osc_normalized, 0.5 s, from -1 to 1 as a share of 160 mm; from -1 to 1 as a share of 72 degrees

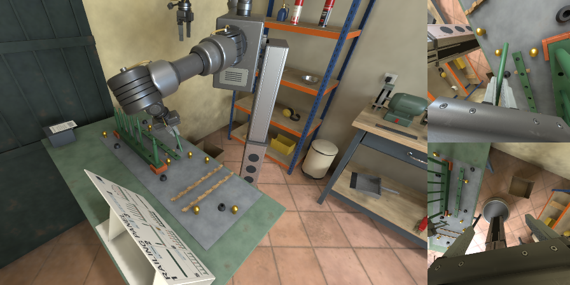R 361 -138 506, 0 0 -100, 0 -100 0, 110. L 276 282 167, -22 -41 -88, 88 32 -37, 11. Base. Camera -37 1026 710, 14 -79 -60, -98 -21 6

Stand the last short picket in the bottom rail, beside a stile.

[0.000, 0.000, 0.000, 0.000, 0.000, 0.000, -1.00, 0.455, 0.110, 0.123, -0.279, -0.199, -0.115, 1.00, 0.000, 0.000, 0.000]
